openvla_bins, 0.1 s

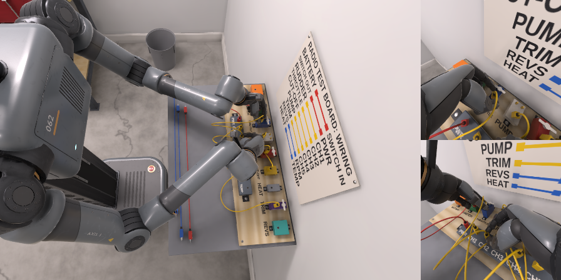R 122 -8 872, -33 -23 92, 93 -23 28, 0, tips 13 38 122, 24 58 124, 6 44 68, -13 40 61. L 191 -86 894, 36 75 56, -46 66 -59, 10, tips 17 -28 124, 25 -65 125, 6 -44 75, -13 -40 67. Base. Camera 850, 5 -38 -92

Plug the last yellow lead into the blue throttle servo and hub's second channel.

128 127 125 128 128 128 0 128 129 128 128 128 128 128 128 127 128 128 127 128 128 128 128 128 128 26 128 128 128 128 128 128 128 128 128 128 128 128 128 128 128
